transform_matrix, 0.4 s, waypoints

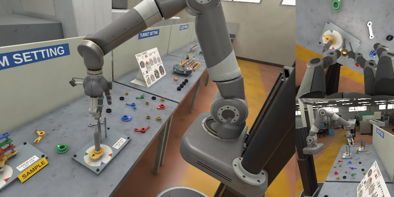R 532 230 1053, 0 0 -100, 57 -82 0, 20, tips 0 -24 175, 30 94 176, 0 20 178, -30 95 176. Base. Camera 37 608 1482, 47 -73 -50, -81 -58 9
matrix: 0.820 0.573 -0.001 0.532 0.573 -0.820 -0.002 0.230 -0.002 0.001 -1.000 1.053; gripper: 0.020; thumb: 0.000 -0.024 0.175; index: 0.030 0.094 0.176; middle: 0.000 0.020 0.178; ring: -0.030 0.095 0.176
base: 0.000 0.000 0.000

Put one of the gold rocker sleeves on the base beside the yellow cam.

matrix: 0.744 0.570 -0.348 0.536 0.517 -0.821 -0.240 0.234 -0.423 -0.001 -0.906 0.949; gripper: 0.006; thumb: 0.000 -0.016 0.173; middle: 0.000 0.007 0.173
